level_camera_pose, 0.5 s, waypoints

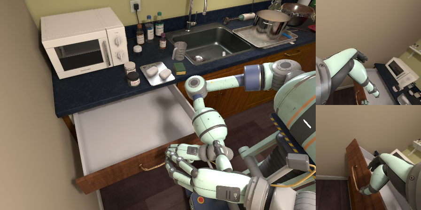R 87 765 391, -30 92 25, -92 -35 16, 65, tips 15 7 124, 21 87 125, 4 86 126, -13 87 121. L 84 384 218, -22 40 89, 97 -2 25, 96, tips 15 12 123, 21 -106 124, 4 -106 125, -13 -107 122. Camera 920, 0 73 69, 100 0 0
R522691348470592525408465516065t500500500i500500500m500500500r500500500 L521596304478540589597498525096t500500500i500500500m500500500r500500500

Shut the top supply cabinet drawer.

R523719339463590523409460509066m500501500
